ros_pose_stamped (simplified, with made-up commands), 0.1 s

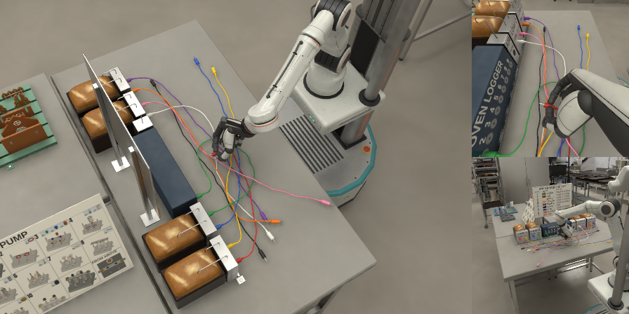R 660 153 60, 54 19 -82, -27 -89 -38, 0, tips 25 52 154, 28 78 156, 9 65 89, -15 61 79, -31 59 72. Base. Camera 1111 931 1583, -29 -42 -86, -86 51 4
pose: {position: {x: 0.6603, y: 0.1527, z: 0.0601}, orientation: {x: -0.936, y: 0.184, z: -0.259, w: 0.151}}
gripper: {position: 0.0000}
thumb: {thumb_x: 0.0250, thumb_y: 0.0522, thumb_z: 0.1545}
index: {index_x: 0.0279, index_y: 0.0785, index_z: 0.1563}
middle: {middle_x: 0.0094, middle_y: 0.0645, middle_z: 0.0889}
ring: {ring_x: -0.0147, ring_y: 0.0612, ring_z: 0.0794}
little: {little_x: -0.0310, little_y: 0.0592, little_z: 0.0723}
base: {forward: 0.0000, left: 0.0000, turn_left: 0.000}

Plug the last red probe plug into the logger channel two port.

pose: {position: {x: 0.6779, y: 0.1947, z: 0.0598}, orientation: {x: -0.939, y: 0.119, z: -0.263, w: 0.185}}
thumb: {thumb_x: 0.0267, thumb_y: 0.0670, thumb_z: 0.1471}
index: {index_x: 0.0286, index_y: 0.0646, index_z: 0.1490}
middle: {middle_x: 0.0094, middle_y: 0.0646, middle_z: 0.0889}
ring: {ring_x: -0.0150, ring_y: 0.0617, ring_z: 0.0790}
little: {little_x: -0.0303, little_y: 0.0591, little_z: 0.0723}
